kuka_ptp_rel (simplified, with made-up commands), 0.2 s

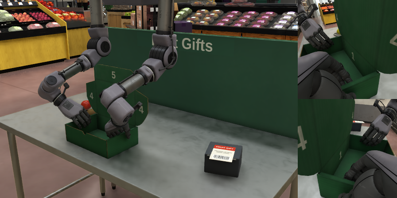R joints -3 -6 76 33 -101 -82, 215 -114 861, -50 2 -86, -2 100 4, 16, tips 15 33 125, 22 63 126, 5 64 126, -12 64 122, -32 64 109. L joints -4 -2 79 37 -102 -84, 215 153 866, -47 -1 -88, 5 100 -3, 14, tips 16 -36 123, 22 -65 125, 5 -64 125, -12 -62 122, -31 -62 109. Torso joints 697. Base. Camera 1056 1074 1423, -69 -65 -31, -68 73 -2

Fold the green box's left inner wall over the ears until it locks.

R: PTP_REL {A1 -2.74, A2 -0.79, A3 10.15, A4 0.23, A5 -6.28, A6 4.09}
R: GRIP(32.5)
R: SET_thumb({thumb_x 0.0, thumb_y -6.5, thumb_z -1.0})
R: SET_index({index_x 0.2, index_y 4.1, index_z -0.4})
R: SET_middle({middle_x 0.0, middle_y 5.5, middle_z -0.9})
R: SET_ring({ring_x -0.2, ring_y 5.7, ring_z -0.1})
R: SET_little({little_x -1.6, little_y 7.8, little_z -0.5})
L: PTP_REL {A1 -2.63, A2 -0.13, A3 9.91, A4 1.10, A5 -5.83, A6 4.53}
L: GRIP(35.8)
L: SET_thumb({thumb_x -1.0, thumb_y 8.6, thumb_z 1.0})
L: SET_index({index_x 0.1, index_y -5.9, index_z 0.0})
L: SET_middle({middle_x 0.0, middle_y -4.9, middle_z 0.1})
L: SET_ring({ring_x -0.2, ring_y -5.6, ring_z 0.0})
L: SET_little({little_x -0.2, little_y -5.0, little_z 0.0})
